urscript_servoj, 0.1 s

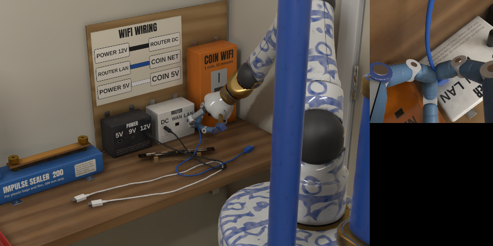R joints 35 47 27 103 61 17 -120, 645 -12 42, 53 41 -74, 53 52 67, 0, tips 0 -3 132, 10 7 133, -9 3 131. Torso joints 501. Base. Camera -833 681 790, 83 -37 -41, -41 -91 -2
servoj([0.6103, 0.8265, 0.4787, 1.8018, 1.0689, 0.2902, -2.0887])
rq_move(254)
set_thumb([0.000, -0.003, 0.132])
set_index([0.010, 0.007, 0.133])
set_middle([-0.009, 0.003, 0.131])
set_torso([0.501])
set_base([0.000, 0.000, 0.0000])

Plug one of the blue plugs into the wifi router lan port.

servoj([0.6187, 0.8240, 0.4895, 1.8122, 1.0739, 0.2808, -2.0974])
rq_move(255)
set_thumb([0.000, 0.002, 0.129])
set_index([0.004, 0.003, 0.129])
set_middle([-0.006, 0.004, 0.129])
set_base([0.000, 0.000, -0.0001])
